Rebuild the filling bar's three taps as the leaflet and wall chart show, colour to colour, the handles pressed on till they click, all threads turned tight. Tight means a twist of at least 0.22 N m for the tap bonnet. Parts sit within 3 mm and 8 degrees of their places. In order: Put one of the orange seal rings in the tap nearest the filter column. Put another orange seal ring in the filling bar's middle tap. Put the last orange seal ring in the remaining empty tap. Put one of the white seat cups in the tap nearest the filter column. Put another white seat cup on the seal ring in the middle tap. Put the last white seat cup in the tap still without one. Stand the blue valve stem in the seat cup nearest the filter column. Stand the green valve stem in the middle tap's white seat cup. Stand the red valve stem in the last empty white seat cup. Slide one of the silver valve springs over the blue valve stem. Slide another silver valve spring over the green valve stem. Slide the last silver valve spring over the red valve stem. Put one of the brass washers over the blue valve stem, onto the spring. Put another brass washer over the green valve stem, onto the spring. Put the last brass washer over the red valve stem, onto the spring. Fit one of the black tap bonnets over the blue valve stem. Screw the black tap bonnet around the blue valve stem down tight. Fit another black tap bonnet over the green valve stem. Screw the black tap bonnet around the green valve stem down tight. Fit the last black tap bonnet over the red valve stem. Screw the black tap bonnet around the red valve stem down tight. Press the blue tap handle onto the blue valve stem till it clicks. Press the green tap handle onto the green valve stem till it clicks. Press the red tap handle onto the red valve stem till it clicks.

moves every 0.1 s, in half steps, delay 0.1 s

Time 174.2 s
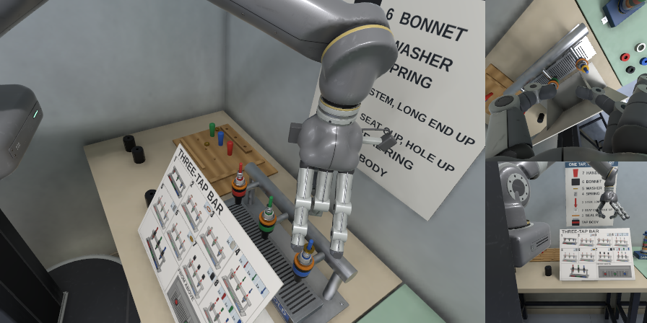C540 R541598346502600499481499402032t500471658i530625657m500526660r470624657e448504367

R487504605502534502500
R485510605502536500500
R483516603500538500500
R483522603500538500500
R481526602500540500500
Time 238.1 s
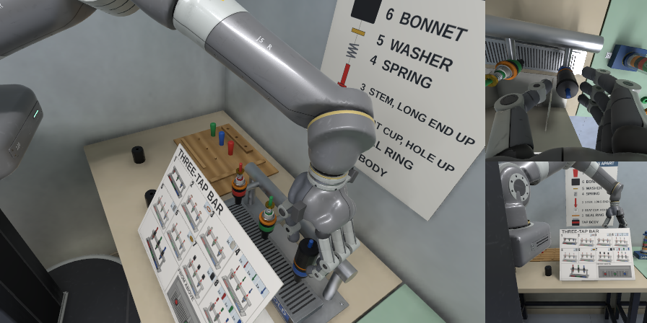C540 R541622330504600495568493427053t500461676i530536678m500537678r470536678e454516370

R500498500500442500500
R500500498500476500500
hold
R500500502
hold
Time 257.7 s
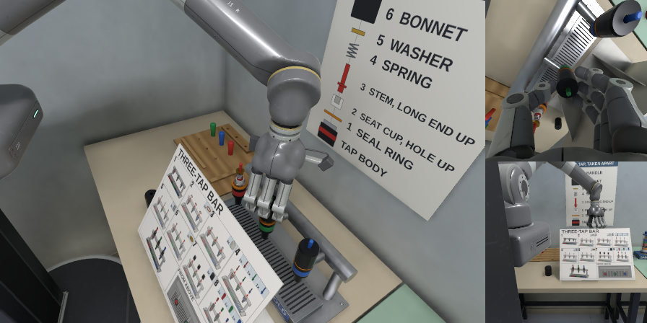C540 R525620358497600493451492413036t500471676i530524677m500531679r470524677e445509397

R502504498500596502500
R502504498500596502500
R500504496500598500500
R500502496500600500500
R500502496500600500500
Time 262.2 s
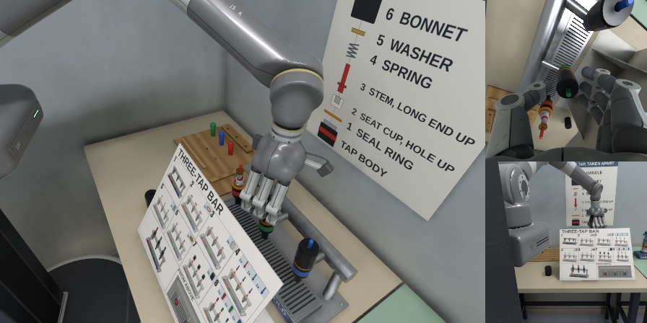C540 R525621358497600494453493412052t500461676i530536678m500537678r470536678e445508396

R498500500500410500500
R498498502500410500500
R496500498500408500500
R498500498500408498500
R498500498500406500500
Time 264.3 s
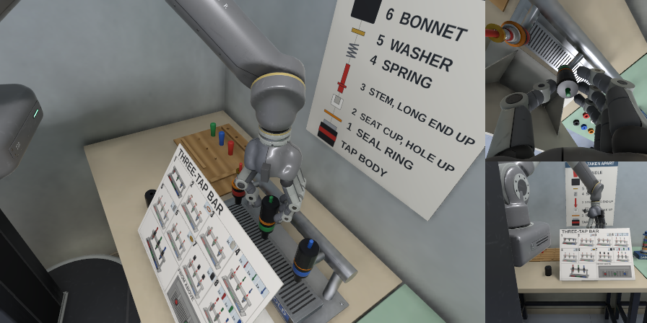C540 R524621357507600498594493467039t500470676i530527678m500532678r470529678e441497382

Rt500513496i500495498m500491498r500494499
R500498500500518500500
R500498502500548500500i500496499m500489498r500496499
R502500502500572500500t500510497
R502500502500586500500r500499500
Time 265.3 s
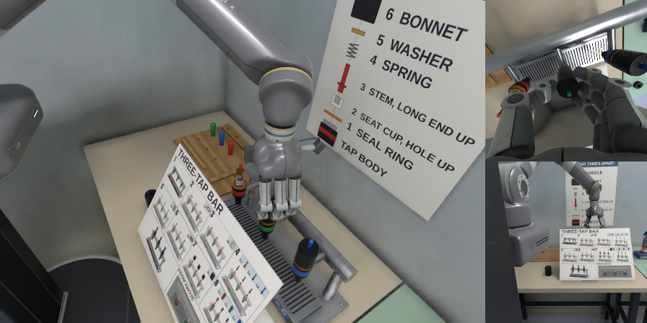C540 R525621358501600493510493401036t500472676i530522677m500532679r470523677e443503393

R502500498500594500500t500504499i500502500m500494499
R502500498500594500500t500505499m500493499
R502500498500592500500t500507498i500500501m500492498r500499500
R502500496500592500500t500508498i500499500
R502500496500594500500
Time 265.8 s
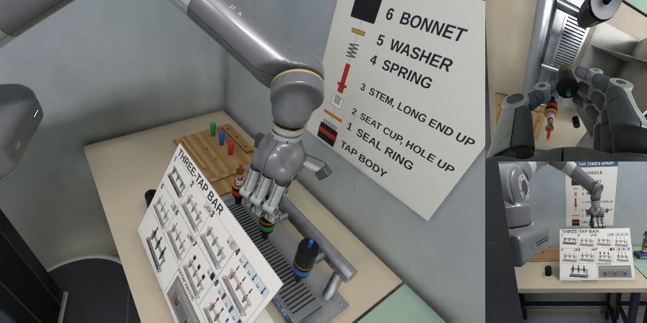C540 R525621358496600495428493431037t500471676i530524677m500531679r470524677e446510397

R500500496500596500500
R500500496502596500500t500507498
R498500496502598500500m500493498r500501500
R498500496500600500500t500506498i500501500
R498500496500602502500
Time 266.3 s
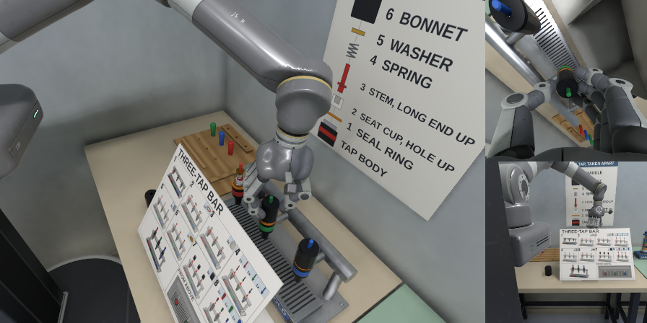C540 R526621357494600501402494517036t500471676i530523677m500531678r470524677e448514397

R496500496500602502500
R496500496500604500500
R496500496500606500500t500508498i500499500r500499500
R494500498500606500500m500492498
R494500498500606500500
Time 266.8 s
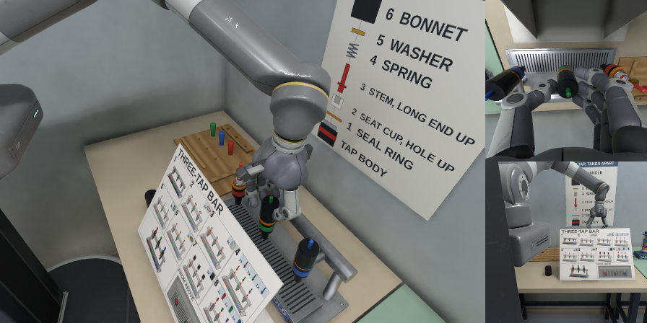C540 R525621357497600506463493592036t500472676i530523677m500531678r470524677e448514398

R494500500500606500500
R494500502500604500500
R496500502500598500500t500506498
R496500502500590500500t500505499m500493499r500501500
R496500502500568500500t500503499m500496499
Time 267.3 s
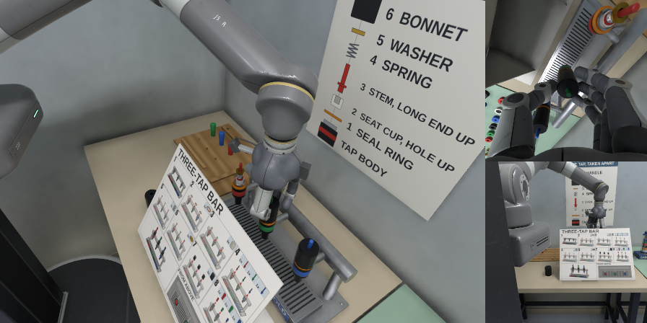C540 R525621356504600506556493582036t500472676i530523677m500532678r470524677e446514402

R498498502500530500500t500501500m500499500r500499500
Rt500499500i500502500m500501500r500501500
R500500500500500500500t500497500i500503500m500503500r500503500
Rt500496500i500505500m500504500r500505500
Rt500491500i500510501m500507500r500510501
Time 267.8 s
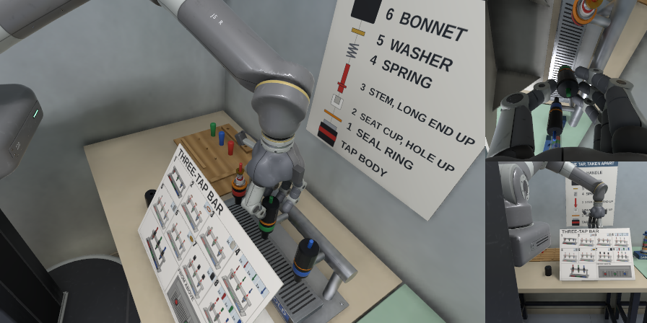C540 R524621357505600505573493568041t500470676i530525677m500534679r470525677e445514404

Ri500510501m500504500r500509501
Ri500508501m500500499r500507501
Rt500497500r500504500
hold
R500500500500482500500m500499500
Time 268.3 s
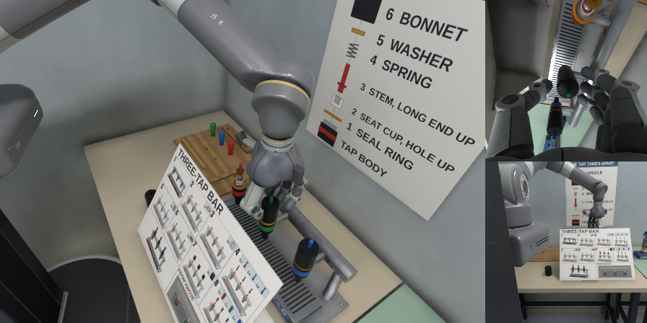C540 R524621357505600505573493568052t500462676i530535678m500537678r470536678e445514404

R500500500500452500500i500501500
R502500500500426500500
R504500500500408500500
R504498498500398500500
R502498498500394500500
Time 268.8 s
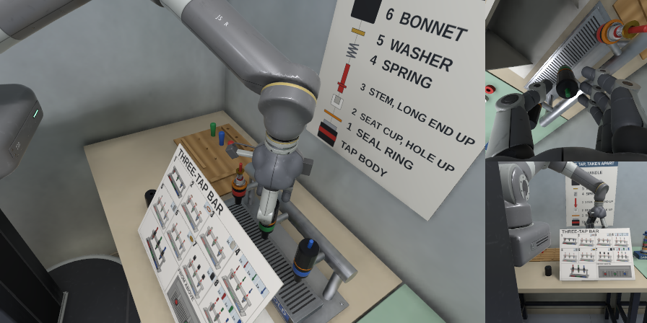C540 R525621357501600507519493598052t500462676i530536678m500537678r470536678e446514401

R502500500500396500500
R502500502500396500500
R502500502500396500500
R504500504500396500500
R502500502500396500500
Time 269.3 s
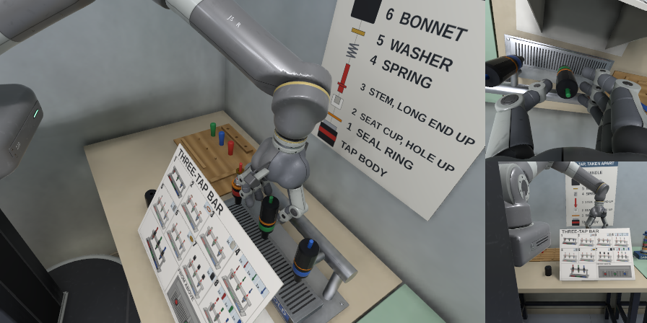C540 R525621357495600504427493568052t500462676i530536678m500537678r470536678e448514397

R500500504500398500500
R500498502500400500500
R500498504500400500500
R498500504500402500500
R498500502500404500500
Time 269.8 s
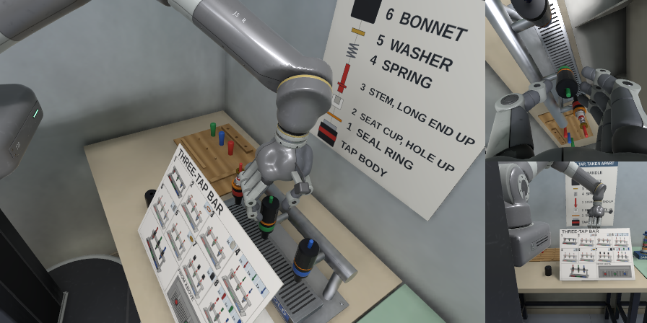C540 R526621358493600498403493476052t500462676i530536678m500537678r470536678e448513396

R498500502500404500500
R498500502500404498500e488478495
R498498502500406498500
R496498500500406500500
R496500500500406500500
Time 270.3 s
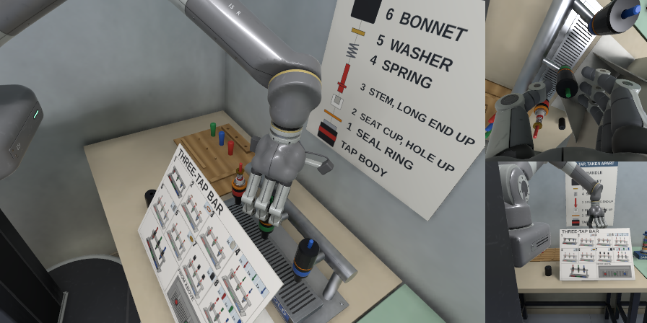C540 R525621358498600493462493408052t500462676i530536678m500537678r470536678e445508396

R498500500500406500500
R498498500500404500500
R496498498500404500500
R496500498500406500500
R498500498500408500500
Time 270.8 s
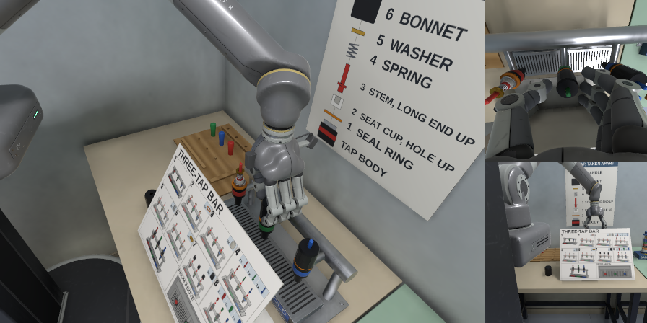C540 R524621358504600494551493414052t500462676i530536678m500537678r470536678e442501391

R498500498500412500500
R498500498500428500500
R498500498500462500500
hold
hold
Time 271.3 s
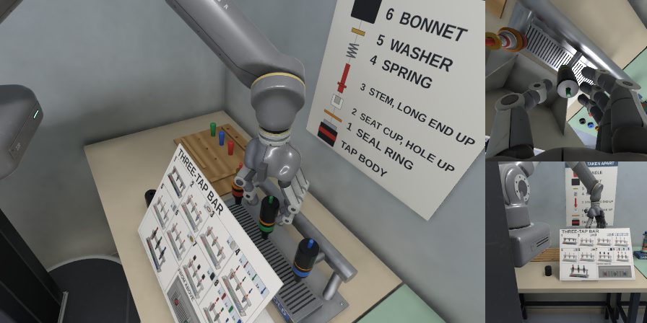C540 R524621357507600497591493459052t500462676i530536678m500537678r470536678e441497383

R500500500t500503500i500497500m500498500r500498500
Rt500510500i500489500m500489500r500489500
Rt500503500i500498500m500499500r500498500
Rt500502500i500499500m500499500r500499500
Rt500502500i500499500m500499500r500499500
Rt500506498i500495499m500495499r500495499
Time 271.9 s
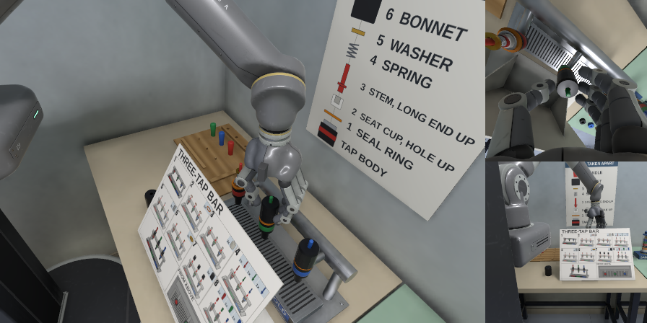C540 R524621357507600497591493458043t500467676i530532678m500533678r470532678e441497383

Rt500511497i500492499m500493499r500493499
Rt500513496i500492498m500491498r500493498
R500500500500502500500
R500498502500526500500t500511497i500496499m500490498r500495499
R502498502500558500500
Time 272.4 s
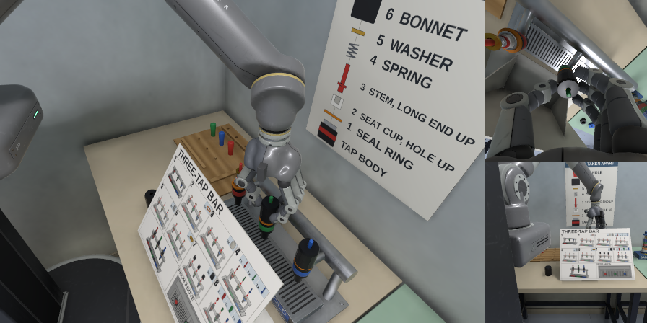C540 R524621358506600497589493455036t500472675i530522676m500532678r470524676e441497383

R502500502500578500500i500498500m500489498
R504500502500588500500
R504498500500592500500t500509498
R504500500500594500500t500508498
R504500498500594500500t500507499i500501501m500490498r500501501
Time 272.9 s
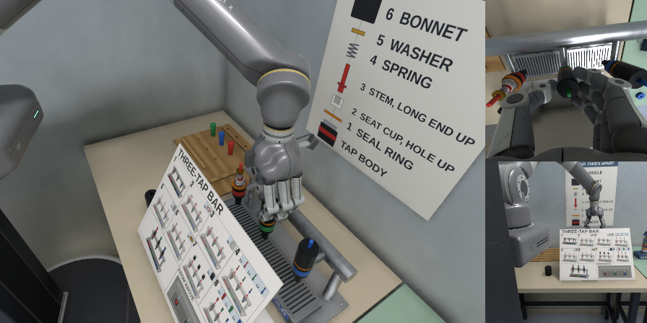C540 R525621358502600494530493405036t500473675i530520676m500532678r470521676e442502391

R502500498500592500500
R502500498500592500500t500506498i500502500m500491498
R502500496500594500500t500506498m500493498r500502500
R502500496500592500500t500505498i500502500
R502500496500594502500t500504499
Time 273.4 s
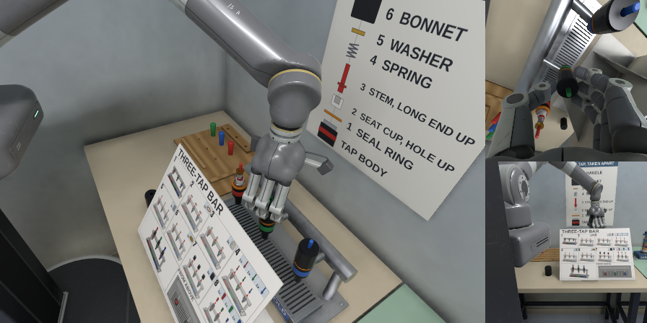C540 R525621358497600494444493418036t500472676i530522677m500531678r470523677e445508396

R502500496500596502500t500505499
R500500494500598500500t500507498i500499500m500492498r500499500
R500500496500598500500t500508498
R500500494500598500500
R498500494500600500500
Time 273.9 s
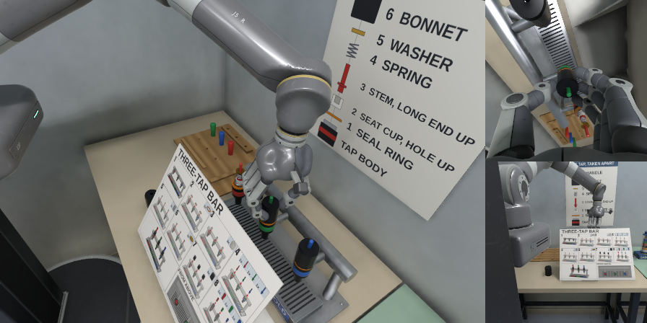C540 R526621358493600500400493497036t500472676i530522677m500531678r470523677e448513397

R496500496500602502500t500506498
R496500496500602502500i500501500r500501500
R496500496500602500500
R494500496500604500500t500505499m500493499
R494500498500606500500
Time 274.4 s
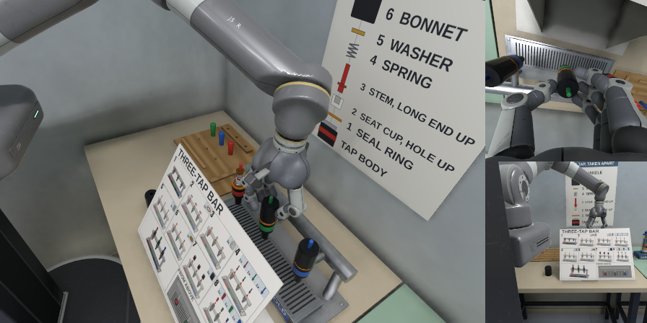C540 R526621357496600505442493581036t500472676i530523677m500531678r470523677e448515397

R494500498500606500500t500506498m500492498
R494500498500606500500t500507498i500499500r500499500
R494500500502604502500
R494500502502602500500
R494500502500596500500
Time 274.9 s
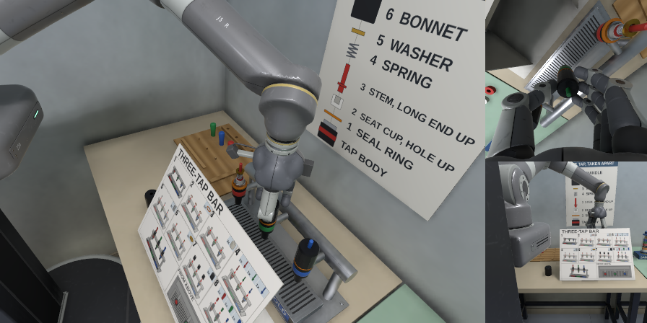C540 R525621356502600507539493592036t500472676i530522677m500532679r470523677e447514400

R496500502500586500500t500504499m500493499
R498500502500552500500t500501499m500497499
R498500502500518500500t500499500i500501500m500501500r500501500
Rt500498500i500503500m500502500r500503500
Rt500497500i500504500m500503500r500504500
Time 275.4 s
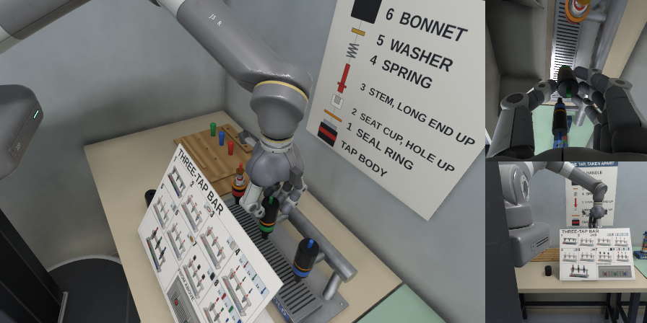C540 R524621357506600504580493560039t500471675i530522677m500533679r470523677e445514405

Rt500496500i500505500m500504500r500505500
Rt500491500i500511501m500506500r500510501
Ri500510501m500503499r500509501
Ri500508501m500500499r500507501
Rr500504500
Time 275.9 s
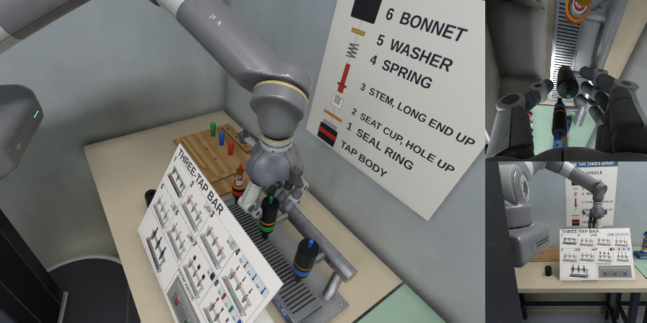C540 R524621357506600504579493560052t500463676i530534678m500538678r470533678e445514405

R500500500500496500500r500502500
R500500498500470500500m500499500
R502500498500440500500i500501500
R502500498500418500500
R502500500500404500500
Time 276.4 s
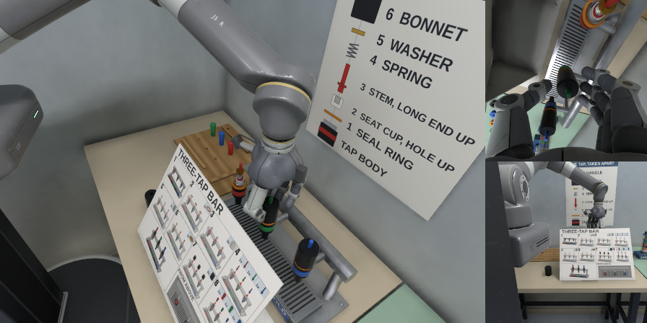C540 R524621357504600506556493582052t500461676i530536678m500537678r470536678e445514403

R502498500500396500500
R502500500500394500500
R504500500500392500500
R504500500500392500500
R502500502500394500500
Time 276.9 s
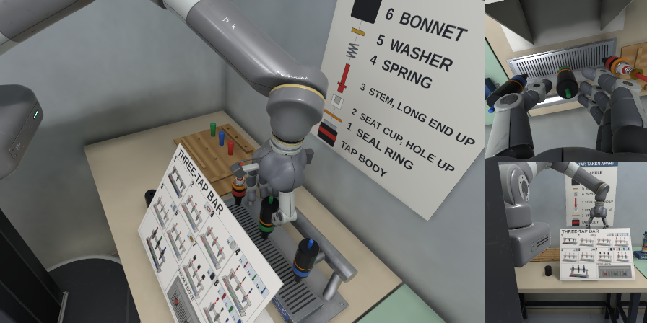C540 R525621357497600506459493591052t500461676i530536678m500537678r470536678e448514397

R502500502500396500500
R502498502500398500500
R500498504500398500500
R500500504500398500500
R500500504500400500500
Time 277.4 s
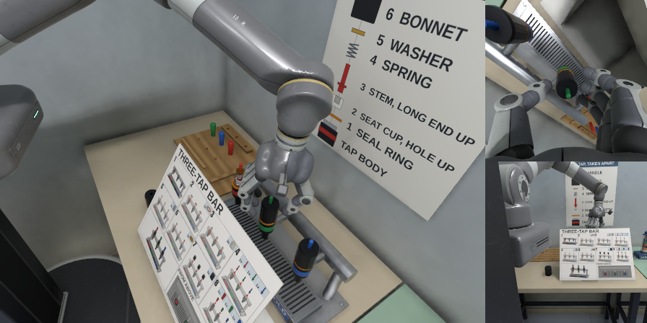C540 R525621357493600501401493514052t500461676i530536678m500537678r470536678e448514396

R500500502500404498500
R498500502500406498500
R496500504500406500500e490480497
R498498504500406500500
R498498500500406500500
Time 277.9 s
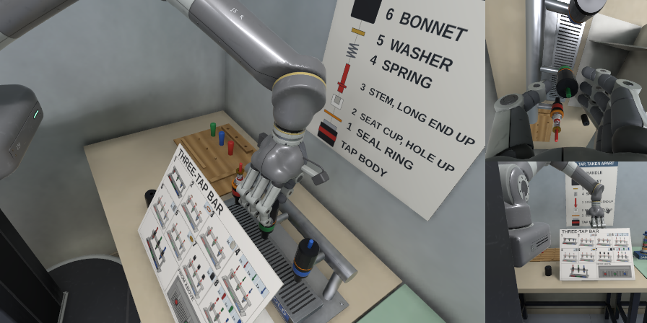C540 R525621358495600495430493429052t500461676i530536678m500537678r470536678e446510396

R496500500500406500500
R496500500500408500500
R496500500500408500500
R498498498500406500500
R496500498500406500500
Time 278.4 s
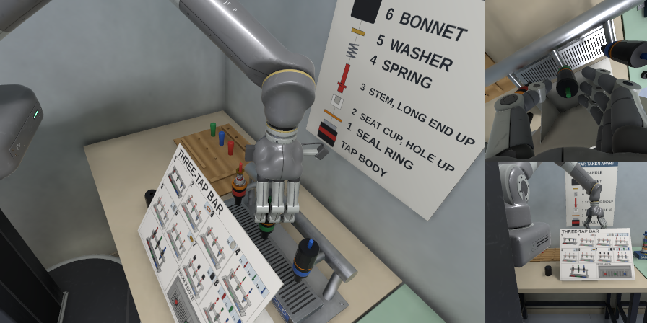C540 R525621358501600493514493401052t500461676i530536678m500537678r470536678e443504393

R496500500500406500500
R498498498500408500500
R498498498500410500500
R498500498500416500500
R500500498500448500500
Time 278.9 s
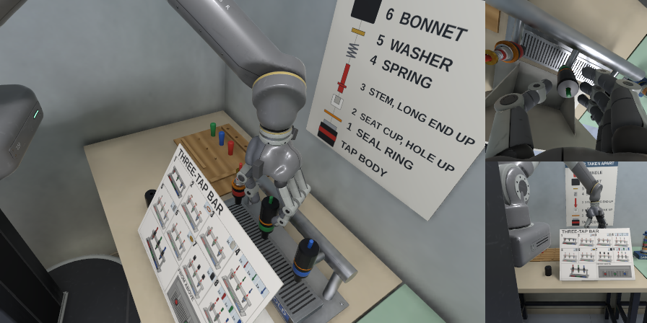C540 R524621358506600496586493449052t500461676i530536678m500537678r470536678e441498385

R500500498500482500500
hold
hold
Rt500503500i500497500m500497500r500497500
Rt500511500i500488500m500489500r500489500
Rt500512500m500488500r500489500
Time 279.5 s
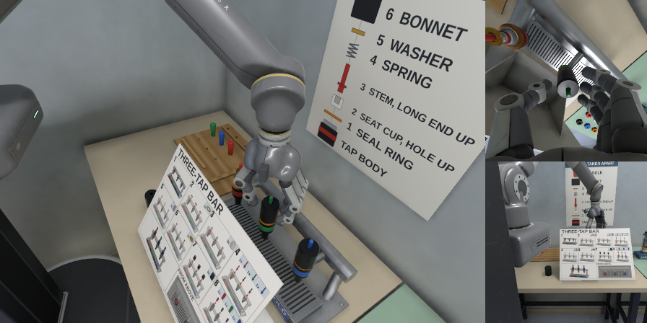C540 R524621357507600497593493463052t500461676i530536678m500536678r470536678e441497382

Rt500512500i500488500m500488500r500489500
Rt500500499i500501500m500499499r500501500
Rt500506497i500499499m500495498r500500499
Rt500515494i500496497m500490496r500496498
Rt500520493i500491497m500486496r500492497
